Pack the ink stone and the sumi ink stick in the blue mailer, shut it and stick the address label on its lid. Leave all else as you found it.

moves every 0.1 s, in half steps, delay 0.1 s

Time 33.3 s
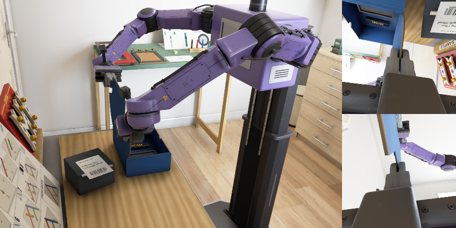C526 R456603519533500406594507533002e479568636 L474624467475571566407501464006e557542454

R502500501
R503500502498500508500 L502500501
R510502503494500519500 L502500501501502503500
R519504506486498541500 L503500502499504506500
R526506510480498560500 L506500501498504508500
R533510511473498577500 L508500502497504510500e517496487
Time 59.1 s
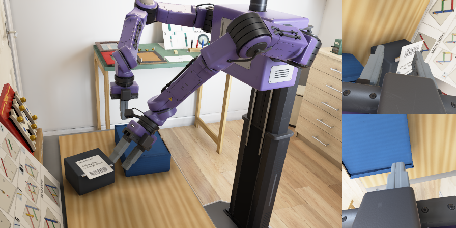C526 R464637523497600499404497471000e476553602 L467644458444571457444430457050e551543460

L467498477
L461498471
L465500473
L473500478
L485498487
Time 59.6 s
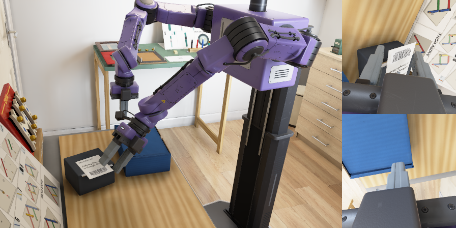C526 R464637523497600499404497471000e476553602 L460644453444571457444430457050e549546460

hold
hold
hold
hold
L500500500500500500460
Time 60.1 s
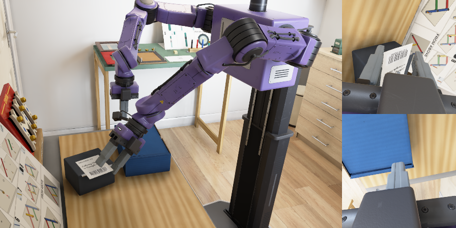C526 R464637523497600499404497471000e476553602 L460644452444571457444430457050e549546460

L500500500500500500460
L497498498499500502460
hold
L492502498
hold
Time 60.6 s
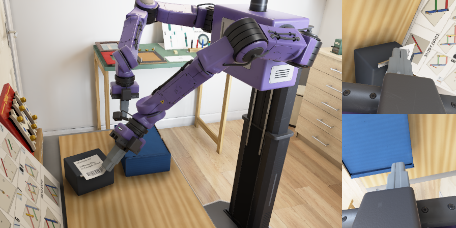C526 R464637523497600499404497471000e476553602 L459644452444571457444429457000e549546460

L502494501
L502484501
L500468500
L500446500
L504428509497502501500
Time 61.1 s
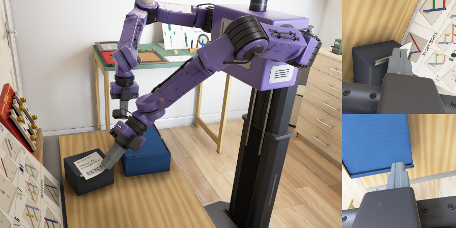C526 R464637523497600499404497471000e476553602 L459639452444571457444429457000e550543460

L513416521498506503500
L529418546495514509500
L545428571493520512500
L561448596492524514500
L571470611491524516500
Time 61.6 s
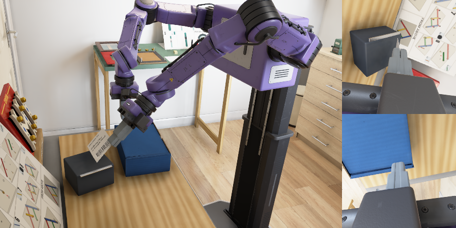C526 R464637523497600499404497471000e476553602 L466624463436566460445424465000e557530459

L575490620491524516500
L575510623493524517500
L573528619493524517500
L567546609493524517500
L556550589492522514500
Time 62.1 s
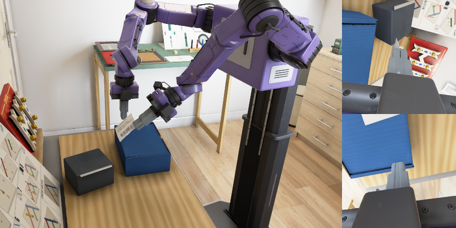C526 R464637523497600499404497471000e476553602 L481626487422555469449416479000e554528463

L540546564494518510500
L524532539498512508500
L512518520
L505508507
hold
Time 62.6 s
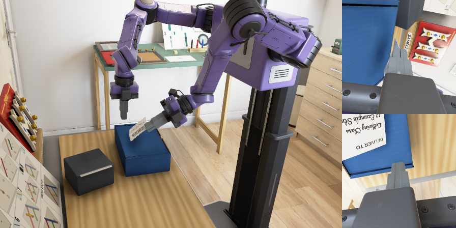C526 R464637523497600499404497471000e476553602 L487632496417550475452413485000e548533468

hold
hold
R505502491 L500508500
R509502480 L500516500
R519506458 L503530499
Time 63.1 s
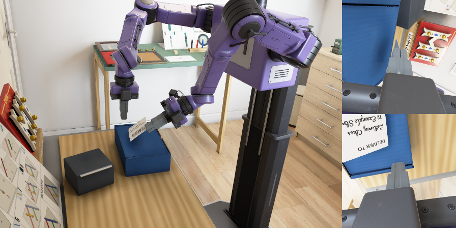C526 R465637522497600499404497471000e477553601 L487633496417550475452413485000e548534468

R528508438e514512443 L506538501
R536510424e519518430 L510544503
R540510417e525520420 L513544505
R541512415e530520418 L512538502
R540512417e534520418 L511528504
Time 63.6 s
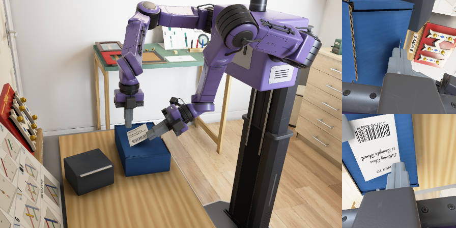C526 R471639507498600499404497471000e481557586 L488642496417550475452413485000e544541470

R539518428e533524434 L508516502
R536526444e528526447
R528534467e520524465
R520538486e512520479
R511534497e505520491
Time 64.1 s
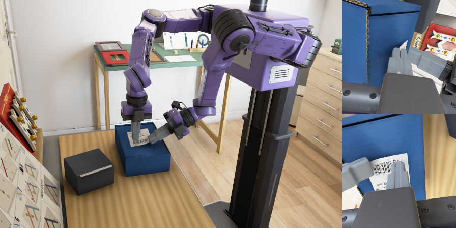C526 R478645496498600499404497471000e486561575 L490644496417550475452413485000e543543471

R504526500
R502514501
hold
hold
L500500500500500500513
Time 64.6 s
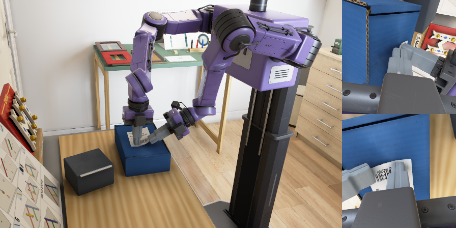C526 R479647496497600499404497471000e486563575 L489644497417550475452413485000e543543471

hold
hold
hold
R500506500
L506498501
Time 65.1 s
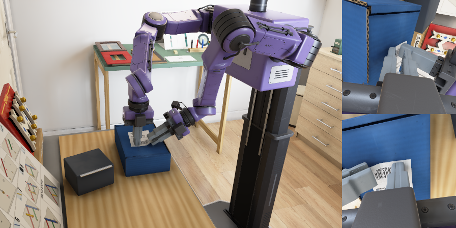C526 R479647496497600499404497471000e486563575 L490644497417550475452413485013e543543471

L516496504
L534494510
L545492514
L542492512
L533494511
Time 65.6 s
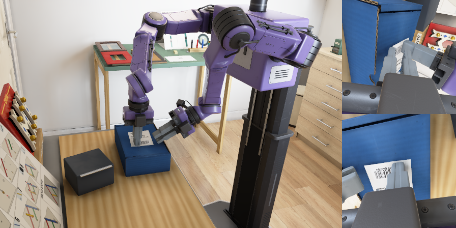C526 R479648496497600499404497471000e486563575 L496642499417550475452413485013e543541472

L529500518
L531508531501500498503
L537530548500500496500
L538552558501500494500
L527560550
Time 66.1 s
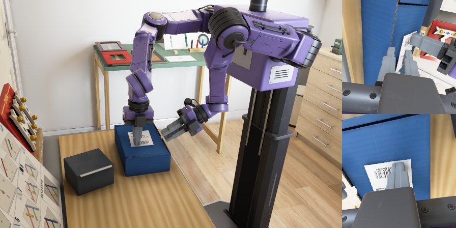C526 R479648496497600499404497471000e486563575 L503646506418552475451414485016e539545478

L510554535502500497500
L496538516
L489524503
hold
hold
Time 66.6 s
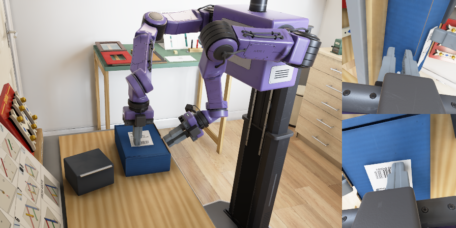C526 R479648496497600499404497471000e486563575 L504654510419553475449415485016e536553482

L497502498
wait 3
L500500500
R502506501
R516508504
R533508511
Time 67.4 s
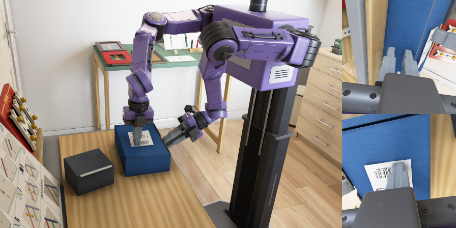C526 R479648496497600499404497471000e486563575 L503654510419553475449415485016e536553481

R553510516
R566510521501500498500
R571512521e495490509
R562508521e495492509
R537500516e495492509
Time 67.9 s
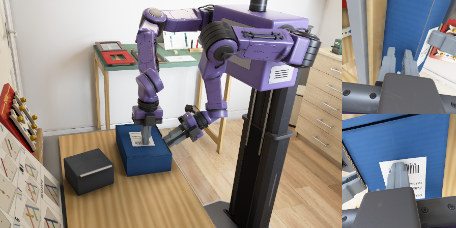C526 R488648499496600499404496471000e485559577 L504654510419553475449415485015e536553482

R504490514e492494514
R460484514e488496521
R424484517e484504528
R410494518
R417506517
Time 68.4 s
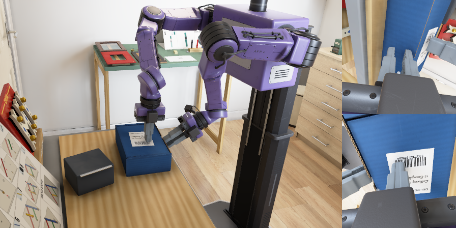C526 R484646502497600499404497471000e483559581 L503654510419553475449415485016e536553481

R446514511
R475516507
R509514508
R533508511
R555510517e495494509
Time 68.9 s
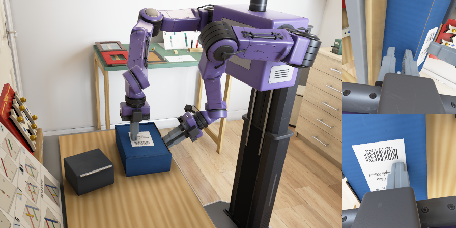C526 R476647504497600499404497471000e482560583 L503654510419553475449415485016e536553482

R571510521
R572510522
R568508522
R541500516
R507490513
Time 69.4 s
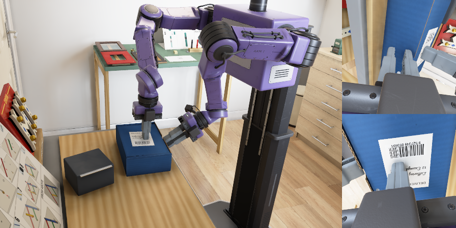C526 R488648508496600499404496471000e482557584 L504654510419553475449415485016e536553482

R458484513e491498520
R425484515e488504530
R412494517e488514530
R418506516
R446514511
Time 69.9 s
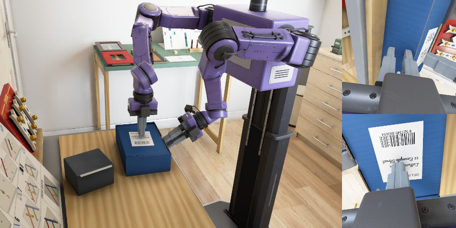C526 R478646511497600499404497471000e480558589 L503654510419553475449415485016e536553481

R474516506
R509514508
R534508512
R556510518
R569510520e497492510
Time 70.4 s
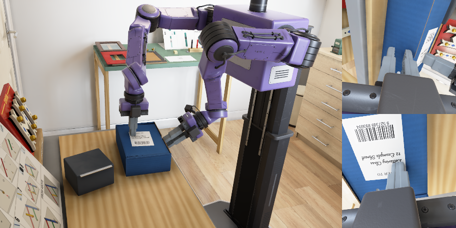C526 R475648513497600499404496471000e479558590 L504654510419553475449415484016e536553481

R572510522
R569510520
R550510517
hold
hold
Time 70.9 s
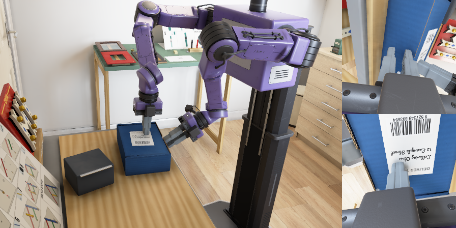C526 R487648516496600499404496471000e479555592 L504654510419553475449415484016e536553482

R510508503
hold
hold
R507498504 L500494500
R507484508501500498510 L507484499500500500511
R503462523 L523464497
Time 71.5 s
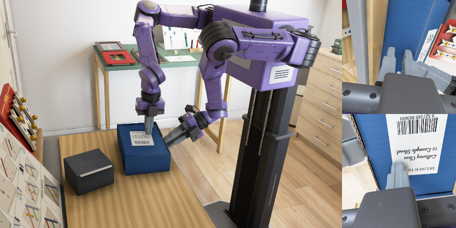C526 R488648517497600499404497471000e479555592 L504654510419553475449415485016e536552481

R497442542500500500523e490464550 L538444494500500500535
R493434570e487458580 L549430486
R491434594500500500523e489456602 L552424481500500500505
R488440608e494460613 L543436481
R488446610501500498505 L530452483
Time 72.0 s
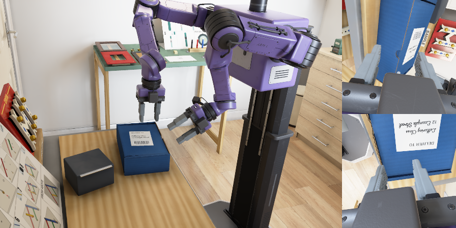C526 R487636529497600499404496471055e477546608 L512641508419553476449415484060e540540478

R490458591 L518474489
R495470566
R497484537 L502496497
hold
hold
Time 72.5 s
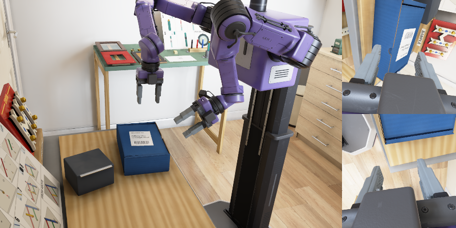C526 R485629544497600499404497471060e478542622 L515636506419553475449415484060e542536477

hold
hold
hold
hold
hold
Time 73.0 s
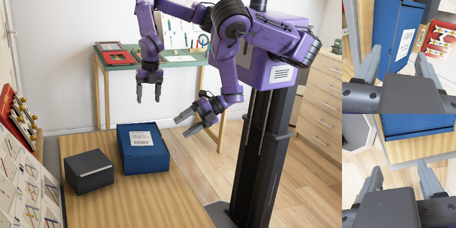C526 R485629545497600499404497471060e478542622 L515636506419553475449415484060e542536477

hold
hold
hold
hold
hold
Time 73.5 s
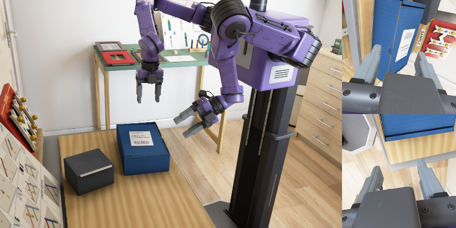C526 R485629544497600499404497471060e478542622 L515636506419553475449415484060e542536477

done
